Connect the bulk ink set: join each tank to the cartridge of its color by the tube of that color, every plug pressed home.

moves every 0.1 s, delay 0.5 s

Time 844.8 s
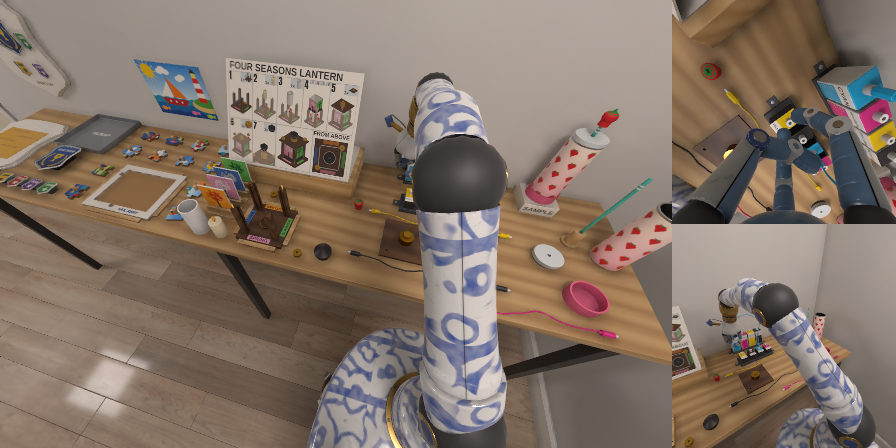C552 R546627393493598521599504513027t500529602i515509647m485509647e532550302

R497523489493506513500e508509511
R498524493496503508500e504509511
R499520497498501504500
R501513499
R500507499
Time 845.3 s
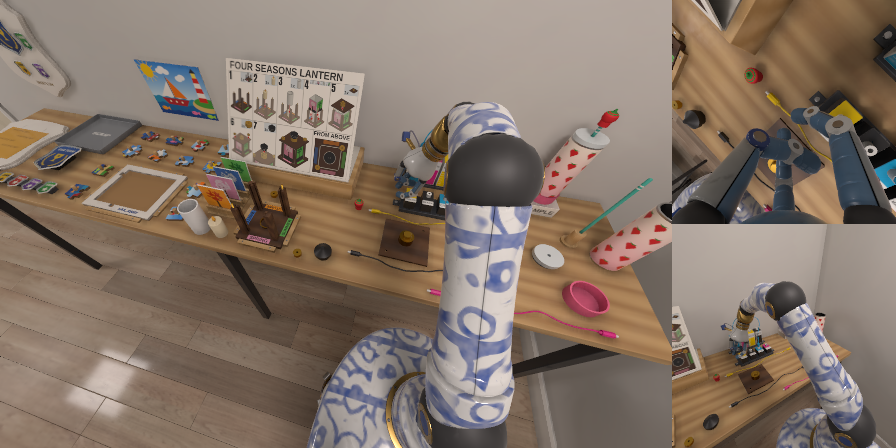C552 R541636383457590510589544491027t500529602i515509647m485509647e542551305

hold
hold
hold
hold
R496503500500501500500
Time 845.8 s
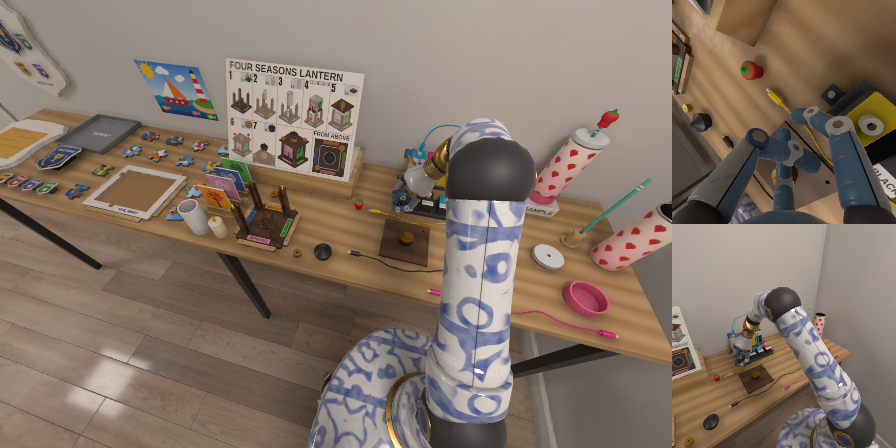C552 R541645381451587508586550487027t500529602i515509647m485509647e543554308

R491508500500503500500
R487514500500504500500
R485517500500504500500
R488516501500503500500
R493513501500502500500
R496511500
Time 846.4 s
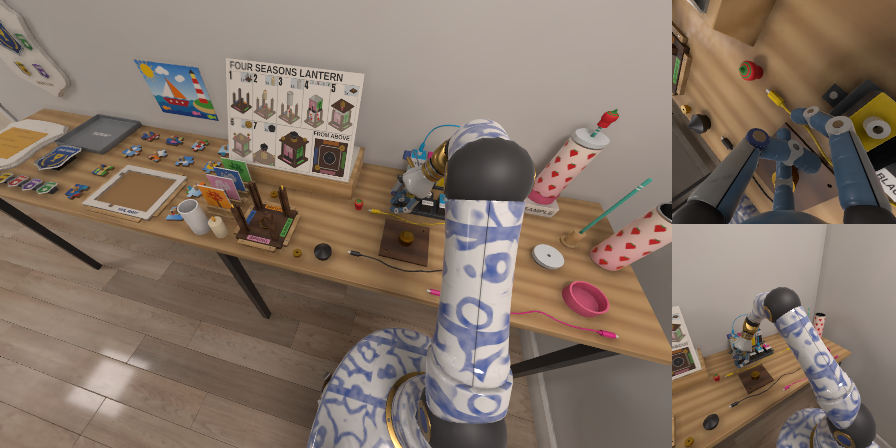C552 R539647381451587509585550485027t500529602i515509647m485509647e542554308

R498507500
R499503500
Rm500502501
Ri500502501m499503501
Ri500503502m499505502
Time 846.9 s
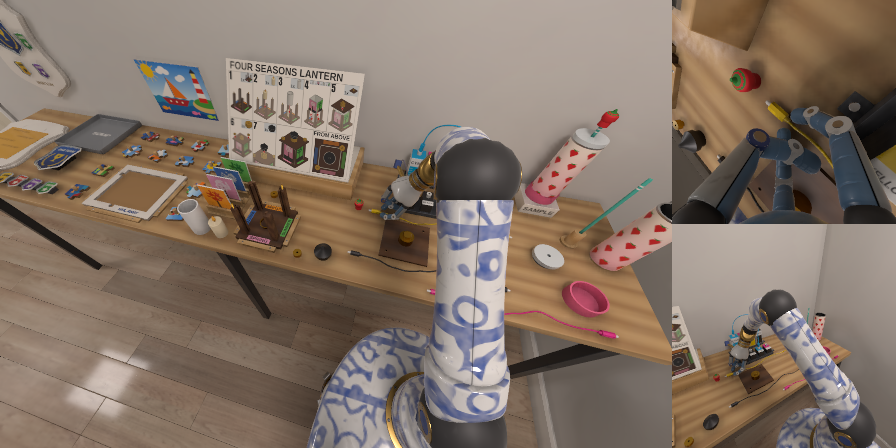C552 R533655381451587511584550481026t500529602i515509647m485508647e540556310

Ri501504502m498507502
Ri501505503m497508503
Ri502506503m497509503
hold
R500503500i492495498m509495498
Ri476485482m521488487
Ri477486483
